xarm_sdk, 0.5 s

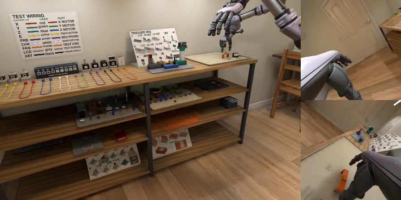R 339 -588 922, 0 0 -100, 76 65 -1, 56, tips 15 -2 125, 25 95 126, 5 43 74, -11 40 66, -27 37 59. L 472 334 1141, 12 23 -97, -62 -74 -25, 96, tips 15 12 123, 26 -105 124, 5 -106 125, -16 -106 122, -40 -102 103. Base. Camera 552 1267 1236, 23 -89 -39, -97 -23 -5
right.set_servo_cartesian([339.3, -587.9, 922.0, -179.7, 0.0, 130.5])
right.set_gripper_position(496)
right.move_thumb(15.1, -1.8, 124.6)
right.move_index(24.9, 95.3, 125.9)
right.move_middle(5.0, 43.1, 73.7)
right.move_ring(-11.3, 39.8, 66.1)
right.move_little(-27.0, 37.4, 59.2)
left.set_servo_cartesian([472.3, 334.2, 1140.7, -165.5, 3.1, -39.2])
left.set_gripper_position(850)
left.move_thumb(15.0, 12.0, 123.1)
left.move_index(25.9, -105.4, 124.4)
left.move_middle(5.0, -106.2, 125.3)
left.move_ring(-16.1, -106.3, 121.7)
left.move_little(-39.7, -102.0, 103.2)
base.move(0.0, 0.0, 0.0)

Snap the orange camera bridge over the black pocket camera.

right.set_servo_cartesian([340.9, -586.4, 892.1, -180.2, 0.0, 129.2])
right.set_gripper_position(499)
right.move_thumb(15.0, -1.8, 124.5)
right.move_index(24.8, 95.2, 125.9)
right.move_middle(5.0, 43.5, 73.5)
right.move_ring(-11.3, 39.8, 66.2)
right.move_little(-27.0, 37.6, 58.5)
left.set_servo_cartesian([472.2, 334.1, 1140.7, -165.5, 3.1, -39.2])
